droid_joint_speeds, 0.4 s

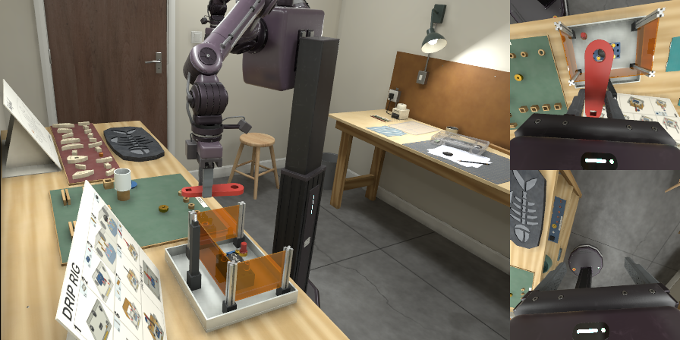R joints 134 30 -128 97 -73 35 149, 504 -182 393, 0 0 -100, 0 -100 0, 110. L joints 56 145 -122 76 -42 38 83, -202 676 245, 0 1 -100, -80 60 0, 36. Torso joints 892. Base. Camera -758 1318 655, 51 -77 -39, -81 -58 8

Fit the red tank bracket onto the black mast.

[0.00, 0.00, 0.00, 0.00, 0.00, 0.00, 0.00, 0.00, 0.19, -0.17, -0.18, -0.50, -0.10, 0.19, 0.18, 1.00, 0.000, 0.000, 0.000, 0.000]
